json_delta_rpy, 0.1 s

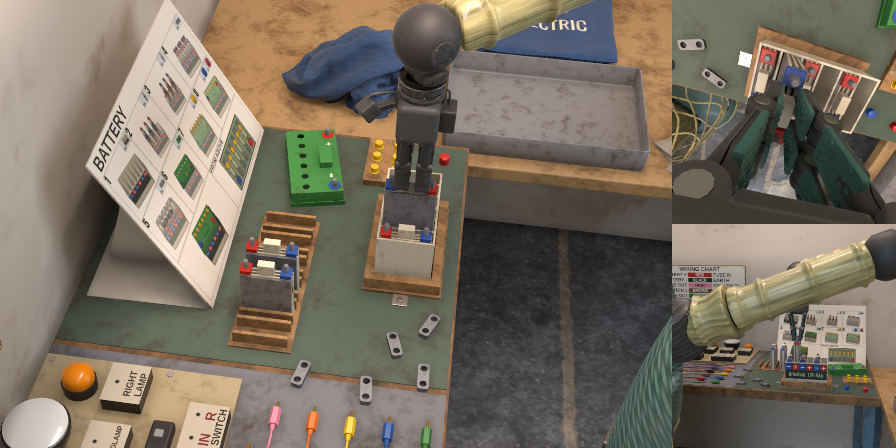R 600 -235 193, 1 0 -100, 42 -91 1, 12. Camera 124 715 1133, 38 -60 -70, -83 -55 2

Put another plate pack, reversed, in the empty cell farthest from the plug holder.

{"arm": {"position": {"x": -0.5, "y": 0.1, "z": -14.4}, "grip": 0.00}}
